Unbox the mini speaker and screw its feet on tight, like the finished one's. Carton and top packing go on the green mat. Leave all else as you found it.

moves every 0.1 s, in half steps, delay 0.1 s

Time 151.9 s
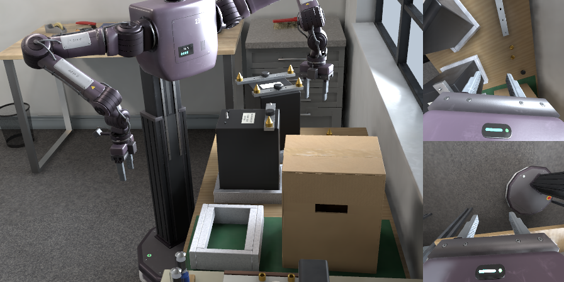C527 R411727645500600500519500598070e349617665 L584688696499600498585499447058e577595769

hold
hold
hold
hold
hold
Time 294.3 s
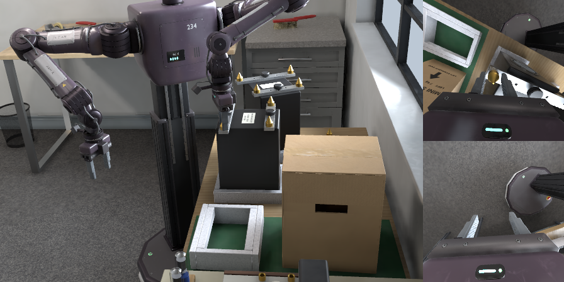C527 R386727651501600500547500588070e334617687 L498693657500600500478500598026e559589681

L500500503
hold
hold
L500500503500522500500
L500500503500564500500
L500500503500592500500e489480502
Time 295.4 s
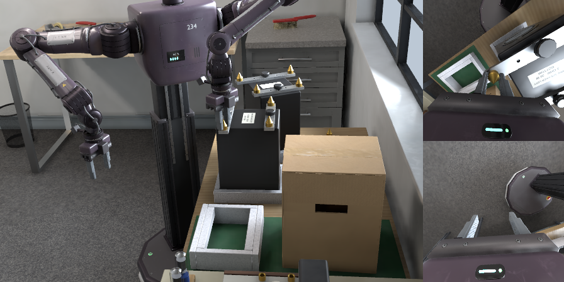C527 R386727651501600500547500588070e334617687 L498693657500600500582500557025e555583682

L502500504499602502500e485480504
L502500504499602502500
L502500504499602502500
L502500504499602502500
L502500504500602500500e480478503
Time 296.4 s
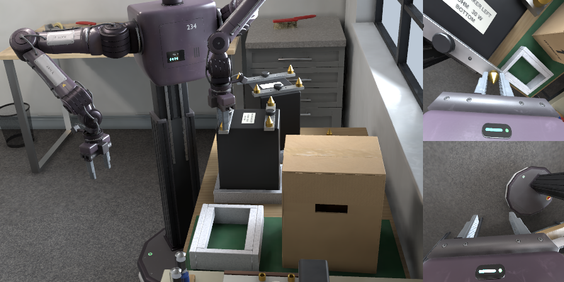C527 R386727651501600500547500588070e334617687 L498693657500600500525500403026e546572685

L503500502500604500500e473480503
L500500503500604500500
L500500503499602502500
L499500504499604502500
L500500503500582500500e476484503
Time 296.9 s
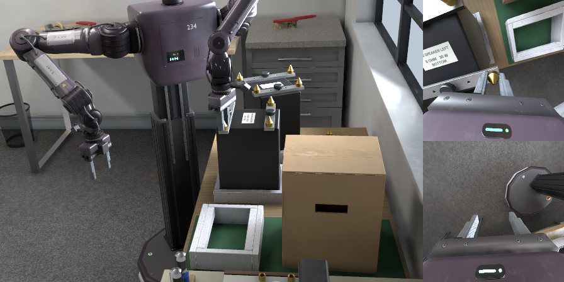C527 R386727651501600500547500588070e334617687 L498693657500600500435500424026e540567686

L500500503500540500500
hold
hold
L500498503500502500513
hold
hold
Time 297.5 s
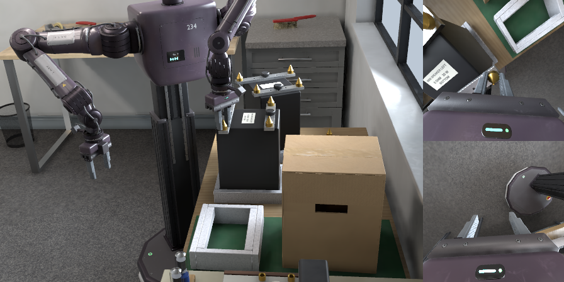C527 R386727651501600500547500588070e334617687 L498693657500600500423500437025e538566686

hold
hold
hold
L503496502
L503480502500496500500
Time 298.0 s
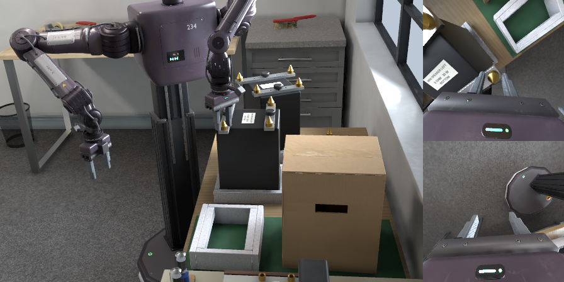C527 R386727651501600500547500588070e334617687 L498693657500600500422500437038e538565687

L503466502500490500500
L504470505500482500500
L504480505500474500520
L505486503500472500500
L506490502500472500500
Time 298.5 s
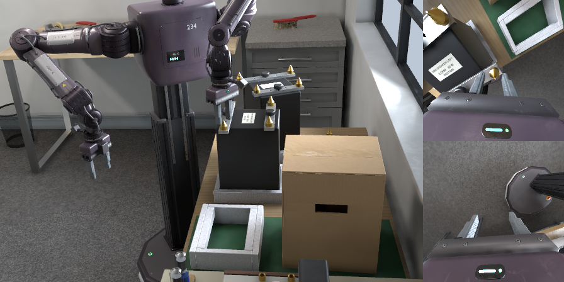C527 R386727651501600500547500588070e334617687 L498686657500600500433500425038e541563692

L506490502500470500500
L505490503500470500500
L508488506500472500500
L511486505500472500500
L514482505498470499500
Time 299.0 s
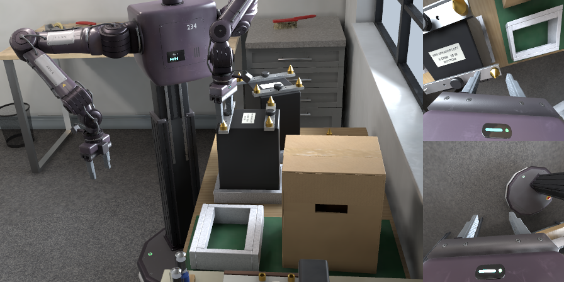C527 R386727651501600500547500588070e334617687 L500684657500600501456500410058e545563694

L518476506498470499500
L527468507500468500500e541508529
L537462510500466500500e559518535
L547458509500466500500e559518542
L552456510500468500500e553518546
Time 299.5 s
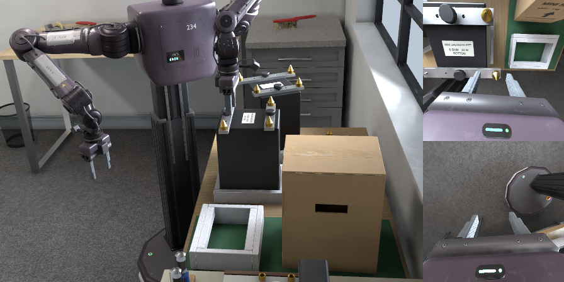C527 R386727651501600500547500588070e334617687 L507675658500600500486500401058e557566704

L550458509500472500500e546520545
L546462508500476500500e541522539
L536470508500480500500e533522526
L527480507501486498500e520514517
L517488504501492498500e507504510
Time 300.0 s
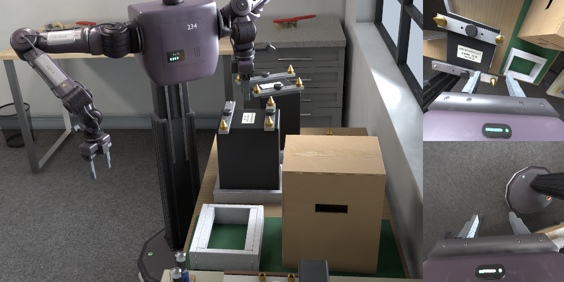C527 R386727651501600500547500588070e334617687 L519665660499600500510500400058e568571714

L510492503500494500500
hold
hold
hold
B497500504
B490501515
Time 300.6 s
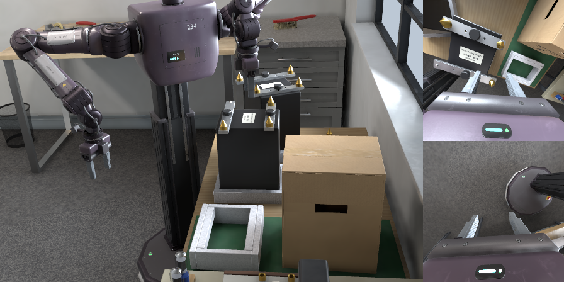C527 R386727651501600500547500588070e334617687 L521664660500600500513500401058e568571716

B480503531
B470504547
B462505558
B458505565
B457505567
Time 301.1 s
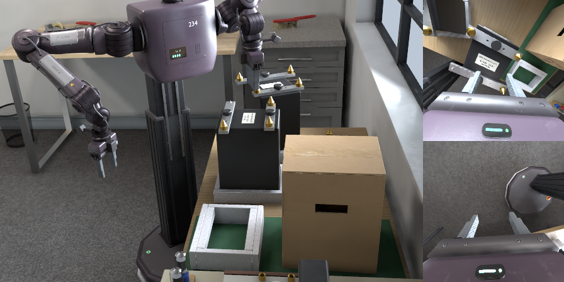C527 R395727655501600500533500595070e338617683 L526664686500600500529500404058e563571753

B458505565
B463504558
B470503548
B478503535
B488502519
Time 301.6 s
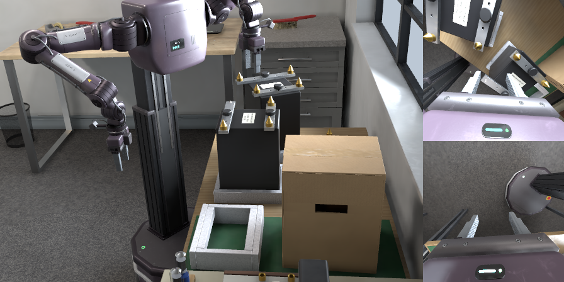C527 R406727664501600500511500599070e344617677 L527664722500600500549500413058e550571792

hold
hold
hold
hold
hold
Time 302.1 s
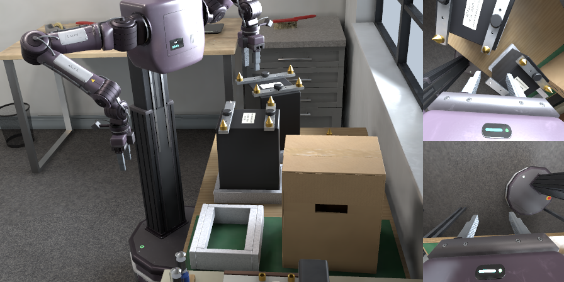C527 R407728663500600500509500600070e345617677 L527664724499600500551500414058e549571794

hold
L499498505
hold
hold
hold
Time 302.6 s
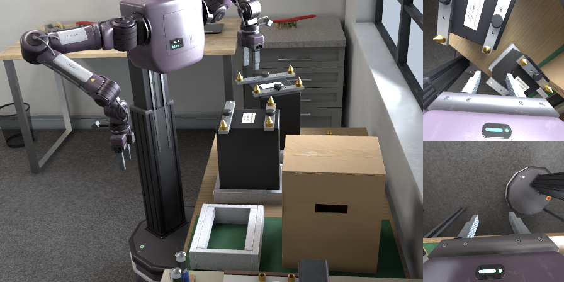C527 R407727664501600500509500600070e344617677 L527664725500600500551500414058e549571794

L523508514500490500492
L547518527497478499500
L569522535496470500500
L580520538494468501500
L583518536491468501500
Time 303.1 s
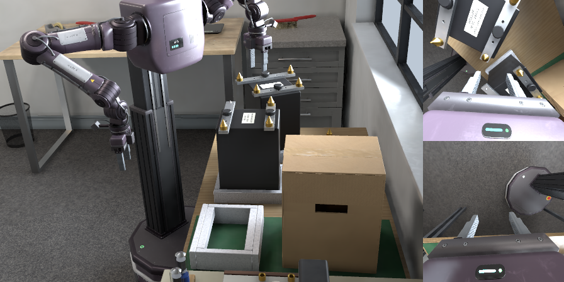C527 R407727664501600500509500600070e344617677 L538668730499600498565499424056e553579805

L584516533490468499500e515560563
L582514534488468500500
L582516534488468500500
L583518536490470499500
L582520539492468498500e498556546
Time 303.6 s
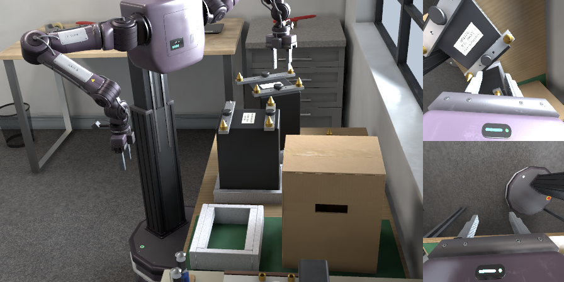C527 R407727664501600500509500600070e344617677 L561673739500599487585493448050e554595822

L580522538495466499500e499554536
L579526541497466499500e500550523
L574528541500468500500e499534517
L570530542500468500500
L566532542503466501500
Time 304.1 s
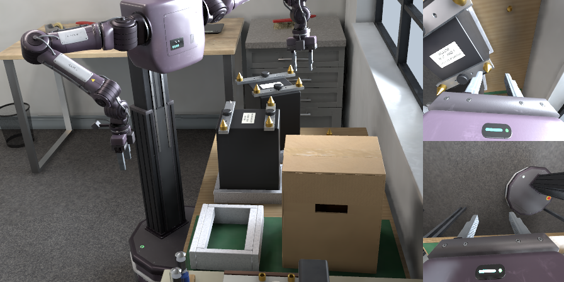C527 R407727664501600500509500600070e344618677 L583680750504599484597492477050e554607829

L559536543504466502500
L556538541505468504500
L551540541507468503500e511512487
L546542540507468503500e511514487
L541546540506468506500
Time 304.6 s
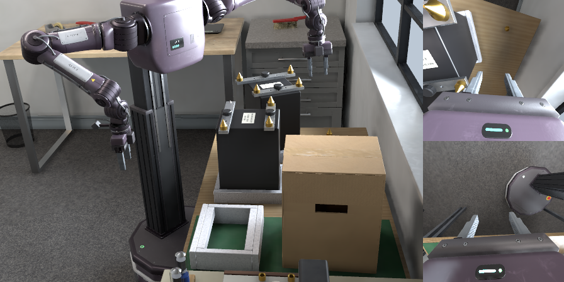C527 R407727664501600500509500600070e344617677 L599691761505599491600496508050e555610827

L537546538506468506500
L533548538507468503500
L529552536507466503500e511516484
L526554535504466502500
L524556535504468502500
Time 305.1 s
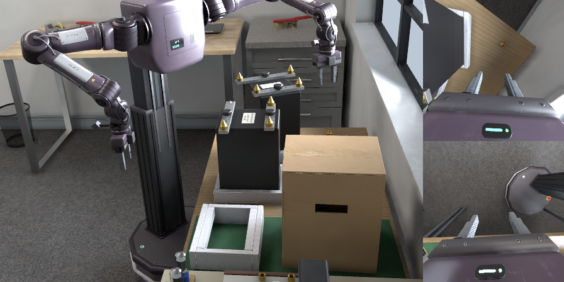C527 R407727664501600500509500600070e344617677 L609705771502600497592500539050e559613822

L523558533502468503500
L520564532501464502500e511530484
L518566533502464499500e509536488
L514568534502466499500
L512566528500468500500
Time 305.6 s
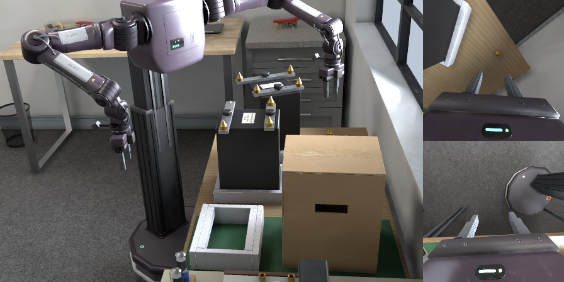C527 R407727664501600500509500600070e344617677 L616723781500600500575500567050e561620817

L509562523500472500500
L506556517500478500500
L502542511500486500500
L501530506499490498500
L500516504
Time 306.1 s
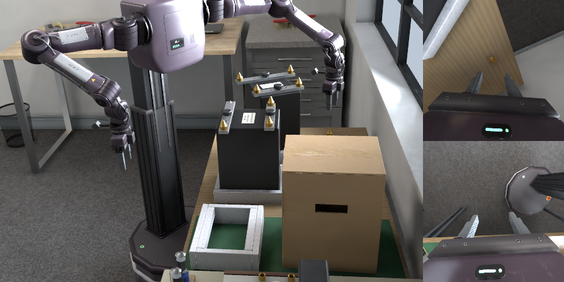C527 R407727664501600500509500600070e344617677 L618739785499600500559501581050e562627812

L498508501
hold
hold
L498498501
hold
hold
